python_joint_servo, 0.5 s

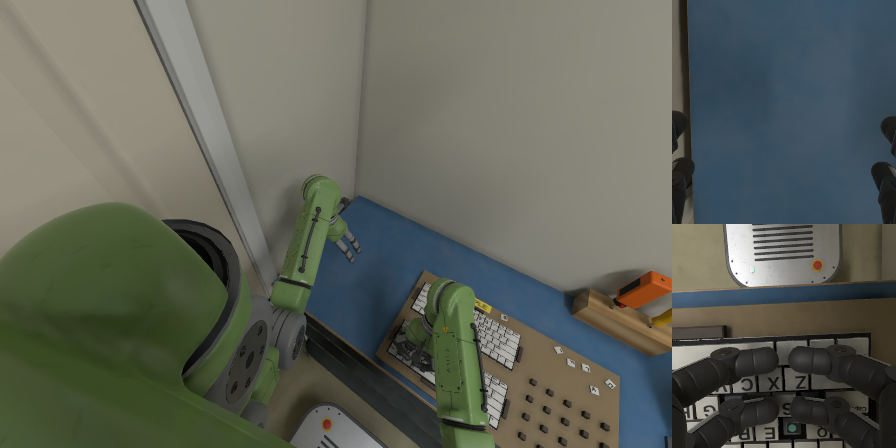R joints -28 -15 51 65 128 147 63, 370 -9 26, -23 0 -97, 3 100 -1, 5, tips 18 -10 130, 18 11 130, -18 11 130, -18 -11 130. L joints 21 -24 75 62 50 -127 116, 489 332 134, 21 0 -98, 0 -100 0, 126, tips 18 74 147, 18 -74 147, -18 -74 147, -18 74 147. Torso joints 790. Base. Camera 96 47 784, 53 38 -75, 58 -81 0
right.servo_j([-0.496, -0.254, 0.885, 1.129, 2.228, 2.562, 1.103])
right.gripper.move(0.005)
right.move_thumb(0.018, -0.010, 0.130)
right.move_index(0.018, 0.011, 0.130)
right.move_middle(-0.018, 0.011, 0.130)
right.move_ring(-0.018, -0.011, 0.130)
left.servo_j([0.361, -0.418, 1.306, 1.087, 0.865, -2.222, 2.024])
left.gripper.move(0.126)
left.move_thumb(0.018, 0.074, 0.147)
left.move_index(0.018, -0.074, 0.147)
left.move_middle(-0.018, -0.074, 0.147)
left.move_ring(-0.018, 0.074, 0.147)
torso.move(0.790)
base.move(0.000, 0.000, 0.000)

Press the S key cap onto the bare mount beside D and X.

right.servo_j([-0.495, -0.229, 0.819, 1.140, 2.276, 2.501, 1.146])
right.gripper.move(0.000)
right.move_thumb(0.018, -0.006, 0.127)
right.move_index(0.018, 0.000, 0.124)
right.move_middle(-0.018, 0.001, 0.124)
right.move_ring(-0.018, -0.001, 0.125)
left.servo_j([0.359, -0.413, 1.303, 1.082, 0.864, -2.221, 2.024])
